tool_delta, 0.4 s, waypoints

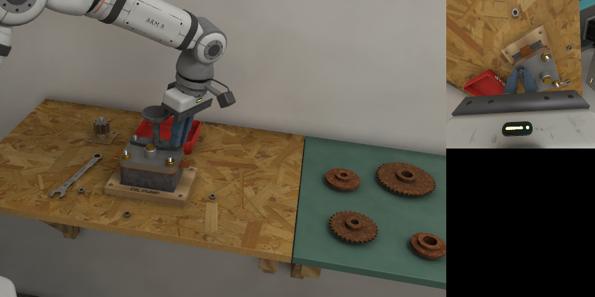R -59 581 955, -19 98 3, -56 -8 -82, 13. Camera 685, 3 53 85, 100 -6 0

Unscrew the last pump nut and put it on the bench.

R500500501500501393498
